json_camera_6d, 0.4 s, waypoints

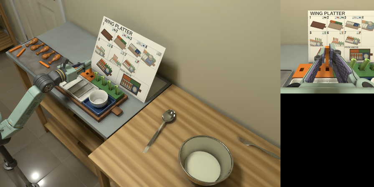R -270 -150 1349, 66 -42 62, 74 49 -45, 11. Base. Camera 1035, 0 -68 -74
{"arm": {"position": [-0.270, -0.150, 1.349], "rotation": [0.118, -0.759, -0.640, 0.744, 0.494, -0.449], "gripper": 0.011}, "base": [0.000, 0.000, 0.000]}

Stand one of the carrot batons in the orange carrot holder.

{"arm": {"position": [-0.269, -0.136, 1.364], "rotation": [0.116, -0.759, -0.641, 0.746, 0.492, -0.449], "gripper": 0.007}, "base": [0.000, 0.000, 0.000]}
